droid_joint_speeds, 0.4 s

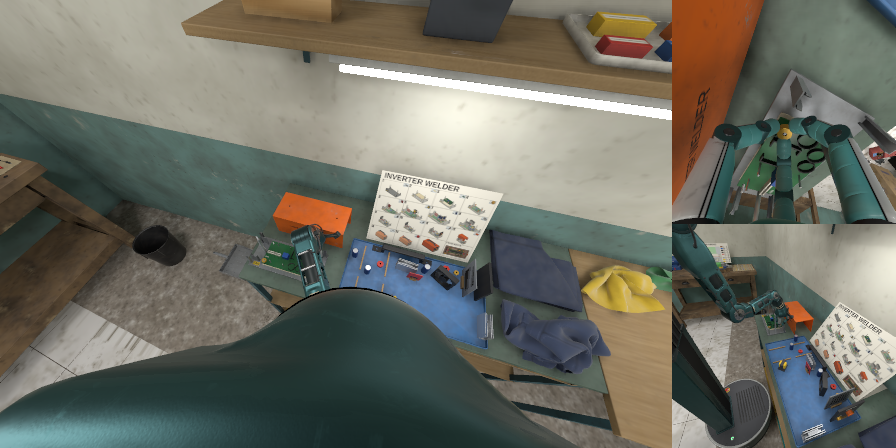R joints -28 10 85 -19 -63 -139, 457 183 39, -4 10 -99, -99 13 6, 15, tips 0 -15 151, 14 8 152, -15 9 152. Torso joints 798. Base. Camera 98 14 859, 53 10 -84, 19 -98 0

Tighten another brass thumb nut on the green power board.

[0.12, -0.01, 0.02, 0.55, 0.18, -0.94, 1.00, 0.000, 0.016, -0.004, -0.022, -0.014, -0.011, 0.025, -0.014, -0.012, 0.000, 0.000, 0.000, 0.000]
